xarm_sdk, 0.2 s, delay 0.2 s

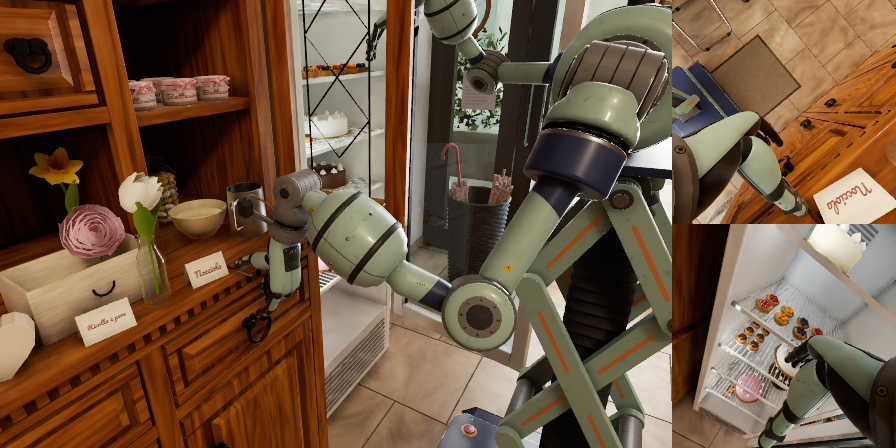R 605 -179 1282, 0 0 -100, 100 0 0, 96, tips 15 -12 123, 21 106 124, 4 106 125, -13 107 122. L 528 470 907, 81 2 -59, 58 -15 80, 57, tips 15 4 125, 15 -92 126, 6 -43 74, -10 -40 66. Camera 22 911 1296, 54 -75 -38, -82 -57 -3
right.set_servo_cartesian([604.9, -178.8, 1281.5, -180.0, 0.2, 89.9])
right.set_gripper_position(850)
right.move_thumb(14.9, -12.0, 123.1)
right.move_index(21.1, 105.6, 124.2)
right.move_middle(3.9, 106.3, 125.3)
right.move_ring(-12.6, 106.7, 121.6)
left.set_servo_cartesian([528.3, 470.3, 907.0, 126.3, -7.6, 85.6])
left.set_gripper_position(506)
left.move_thumb(15.1, 4.2, 124.7)
left.move_index(15.0, -92.4, 125.5)
left.move_middle(6.1, -43.4, 74.1)
left.move_ring(-10.0, -40.4, 65.9)

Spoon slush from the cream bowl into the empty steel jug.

right.set_servo_cartesian([604.8, -178.8, 1281.6, -180.0, 0.2, 89.9])
left.set_servo_cartesian([528.0, 466.3, 916.3, 118.9, -5.1, 87.3])
left.set_gripper_position(457)
left.move_thumb(15.1, 6.3, 124.4)
left.move_index(14.9, -75.7, 125.5)
left.move_middle(6.1, -43.4, 74.0)
left.move_ring(-10.0, -40.4, 66.0)
